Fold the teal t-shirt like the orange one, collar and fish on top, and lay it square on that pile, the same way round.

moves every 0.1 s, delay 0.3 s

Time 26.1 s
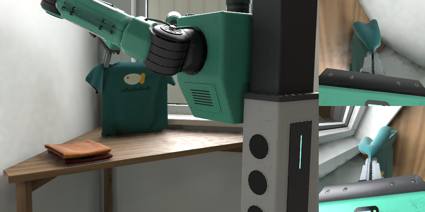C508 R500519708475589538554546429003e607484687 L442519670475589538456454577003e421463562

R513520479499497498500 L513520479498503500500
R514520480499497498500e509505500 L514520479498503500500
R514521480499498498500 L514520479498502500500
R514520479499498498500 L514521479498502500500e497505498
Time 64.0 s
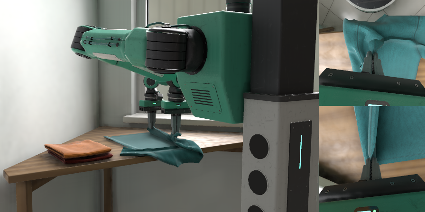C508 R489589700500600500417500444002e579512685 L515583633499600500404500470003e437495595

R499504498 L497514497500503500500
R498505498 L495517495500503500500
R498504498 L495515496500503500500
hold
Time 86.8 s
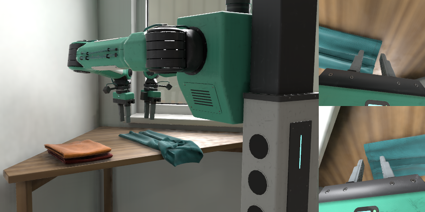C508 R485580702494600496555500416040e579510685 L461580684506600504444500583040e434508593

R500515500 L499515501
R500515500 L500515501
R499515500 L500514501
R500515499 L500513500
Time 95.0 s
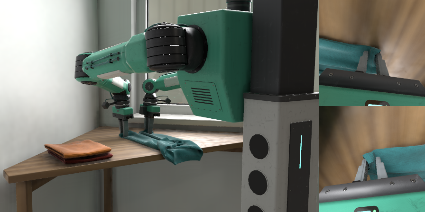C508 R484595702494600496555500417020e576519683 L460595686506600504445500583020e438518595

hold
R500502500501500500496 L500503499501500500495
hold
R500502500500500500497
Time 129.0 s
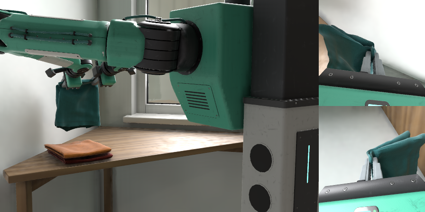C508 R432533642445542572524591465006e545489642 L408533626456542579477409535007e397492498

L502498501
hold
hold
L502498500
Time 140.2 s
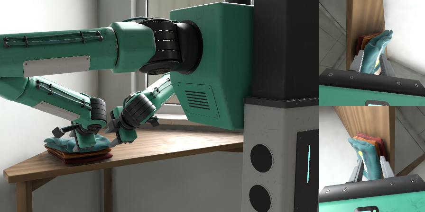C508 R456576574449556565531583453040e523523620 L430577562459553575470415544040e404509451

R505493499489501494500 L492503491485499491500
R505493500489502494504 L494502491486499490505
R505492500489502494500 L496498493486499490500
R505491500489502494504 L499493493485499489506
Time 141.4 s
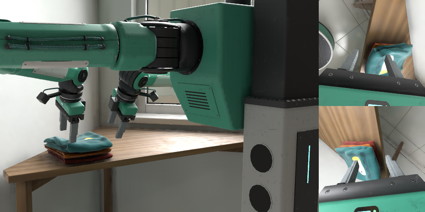C508 R461567574469587538542548423066e532523630 L426567555486594531442467575066e404501450

R503485512493504496500e507488509 L501482502496486496500
R503484515493504496507e509490510 L502481502496486496506
R503484517494503496500 L502481503496486496500
R502482518494503496506e510489510 L502482504495486496506
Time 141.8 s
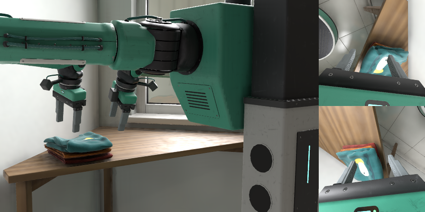C508 R462561578476592531540538417078e534517633 L426560555488597522426476563079e402499455

R502482520494503496500e510487510 L501482504495486495500
R501481522494504496506 L501482505496485495506
R501481524494504496500 L502482506496486496500
R501480525494503496506e512487510 L503481507496486496507
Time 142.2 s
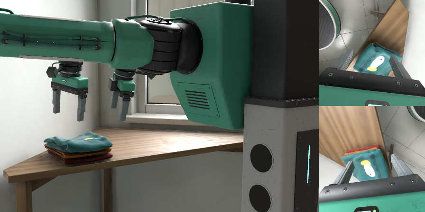C508 R462554586483596523539528412091e538512638 L427552556491599513413485548091e401495461

R501480527494503497500e512484510 L503481508495486496500
R501478528494504497507e510485508 L503482508495486496506
R500478529493504496500e509480508 L504482509496486495500
R500478527494503496500 L504483509496487496500
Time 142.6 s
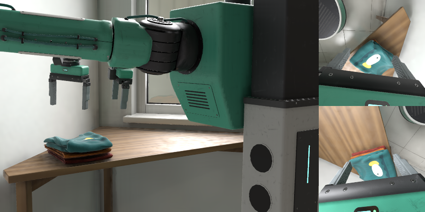C508 R462546596490598515535518408103e543507642 L427545559495600506404494529104e399492468

R501486517497502498500e505485503 L503489505497492498500
L502495502499497499500
R501499500500500500500
R501499499
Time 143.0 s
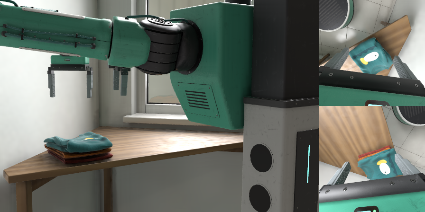C508 R462539607495600507532508406110e547500644 L428539563500600499401500512110e398488475

hold
hold
hold
hold
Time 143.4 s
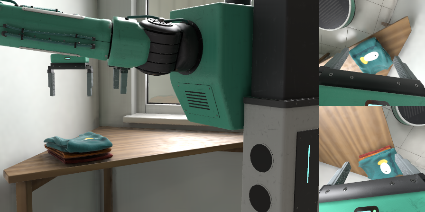C508 R462539607495600507532508406110e547499644 L428539563501600500401501511110e398488474

hold
hold
hold
hold
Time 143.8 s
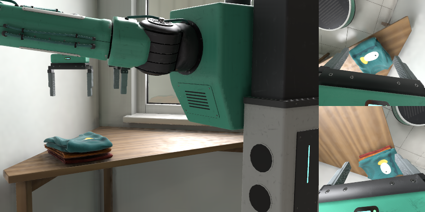C508 R462539607495600507532508406110e547499644 L428539563501600500401501512110e398489475

hold
hold
hold
hold
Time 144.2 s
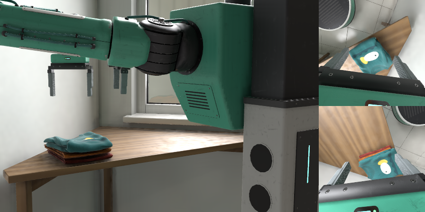C508 R462539607495600507532508406110e547499644 L428539563501600500401501512110e398489474

done
